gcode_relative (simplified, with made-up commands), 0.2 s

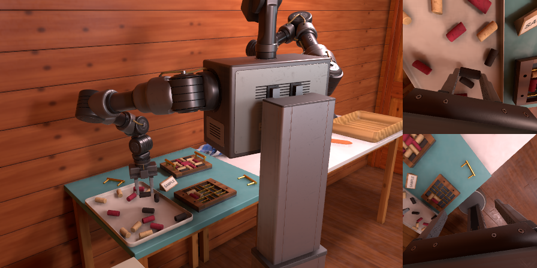R 379 -180 352, 0 0 -100, -27 -96 0, 110. L 450 304 78, 0 -1 -100, -16 -99 1, 47. Base. Camera -851 641 766, 86 -40 -32, -43 -90 -1

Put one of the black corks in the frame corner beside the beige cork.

T2 G91 G1 X4.7 Y-50.7 Z7.1 A0.4 B0.0 C6.9 S37.0
